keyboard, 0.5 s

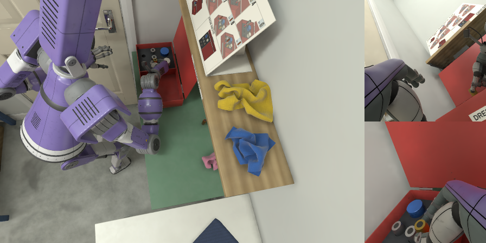R -36 1016 734, -37 57 73, 91 4 42, 9, tips 16 29 124, 16 61 125, 7 45 63, -10 43 56. L -289 1012 723, 83 38 41, -34 93 -16, 96, tips 15 12 123, 21 -106 124, 4 -106 125, -13 -107 122. Base. Camera 1113, 10 93 36, 99 -11 0

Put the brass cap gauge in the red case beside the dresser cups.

R> f6 w1 x9
